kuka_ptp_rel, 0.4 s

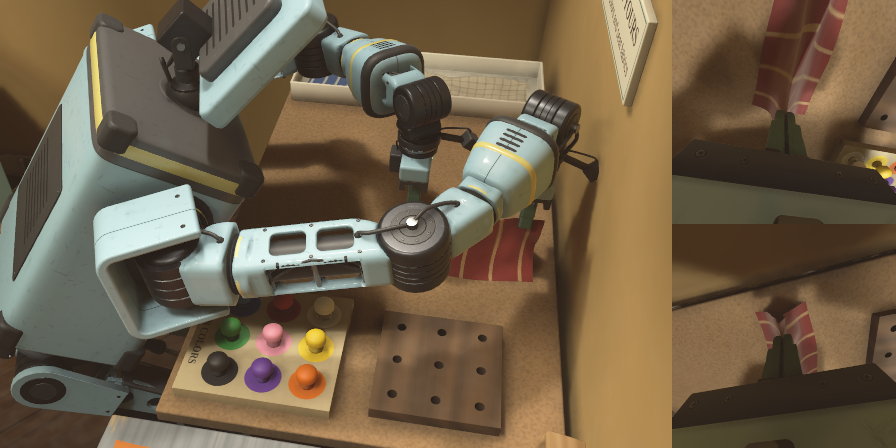R joints 133 23 -83 57 91 -101 60, 667 -210 902, 0 1 -100, -44 -90 -1, 2. L joints 137 -8 -86 69 100 -96 51, 498 -119 901, 0 -1 -100, -45 -89 1, 2. Torso joints 266. Base. Camera 113 -1002 1730, 20 71 -67, 96 -27 -1

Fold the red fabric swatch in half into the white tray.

R: PTP_REL {A1 2.99, A2 -0.02, A3 -1.50, A4 0.73, A5 2.38, A6 -1.44, A7 1.03}
R: GRIP(5.5)
L: PTP_REL {A1 2.02, A2 0.08, A3 1.91, A4 0.58, A5 1.46, A6 -2.07, A7 1.12}
L: GRIP(5.5)
SET_torso({t1 1.0})
